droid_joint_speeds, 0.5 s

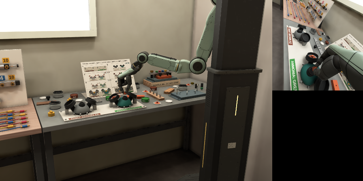R joints -66 9 93 -3 -66 6, 304 521 110, 0 0 -100, 49 87 0, 0, tips 19 44 148, 22 68 150, 8 54 75, -14 51 67. Torso joints 793. Base. Camera -1286 729 568, 95 -17 -27, -18 -98 0

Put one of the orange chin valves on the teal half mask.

[-0.02, 0.00, -0.07, -0.05, 0.06, 0.05, 1.00, 0.000, 0.000, 0.000, 0.000, 0.000, 0.000, 0.000, 0.000, 0.000, 0.000, 0.000, 0.000, 0.000, 0.000, 0.000, 0.000]
